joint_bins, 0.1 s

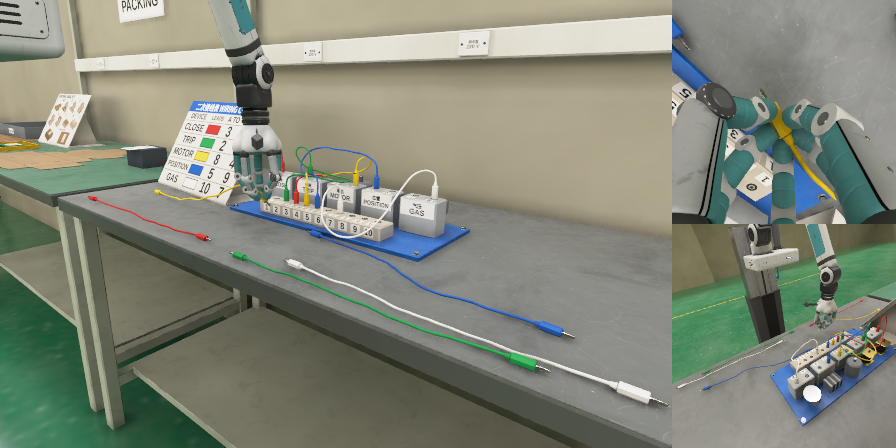R joints -4 56 97 -7 28 -73, 584 26 83, -2 -6 -100, 12 99 -6, 14, tips 0 -22 144, 11 -4 147, 7 9 145, -7 9 145, -10 -4 146. Torso joints 852. Camera -80 -672 302, 77 57 -29, 59 -80 2

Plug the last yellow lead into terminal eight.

135 123 133 147 135 113 22 128 128 128 128 128 128 128 128 128 128 128 128 128 128 128 128
